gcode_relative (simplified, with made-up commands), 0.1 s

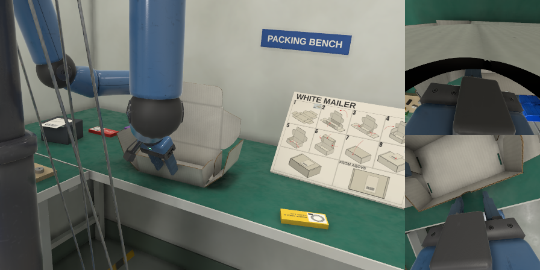R 383 -10 61, 50 -1 -87, -1 -100 1, 46. L 478 127 69, 1 1 -100, 2 -100 -1, 0. Base. Camera -427 -645 502, 80 51 -31, 55 -83 6

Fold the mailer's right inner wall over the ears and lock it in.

T1 G91 G1 X0.0 Y0.0 Z0.0 A0.0 B0.0 C0.0 S46.7
T2 G91 G1 X0.0 Y0.0 Z0.0 A0.0 B0.0 C0.0 S0.9
